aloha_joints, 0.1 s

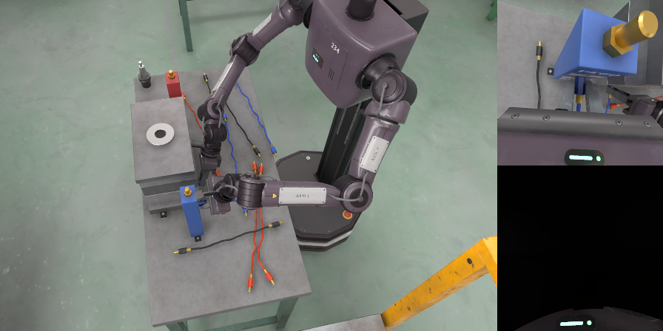R joints 36 20 -55 76 -42 -45 114, 564 -17 69, 41 24 -88, -24 -90 -36, 17. L joints 42 32 -37 81 -68 -30 92, 610 133 194, 39 -37 -84, -26 -92 29, 16. Torso joints 753. Base. Camera 759 710 1348, -25 -47 -85, -89 45 1
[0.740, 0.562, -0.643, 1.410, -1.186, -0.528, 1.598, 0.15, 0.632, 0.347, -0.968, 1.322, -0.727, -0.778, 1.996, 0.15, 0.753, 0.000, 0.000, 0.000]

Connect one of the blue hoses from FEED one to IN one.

[0.748, 0.545, -0.654, 1.372, -1.160, -0.529, 1.576, 0.24, 0.639, 0.336, -0.978, 1.289, -0.702, -0.766, 1.979, 0.00, 0.753, 0.000, 0.000, 0.000]
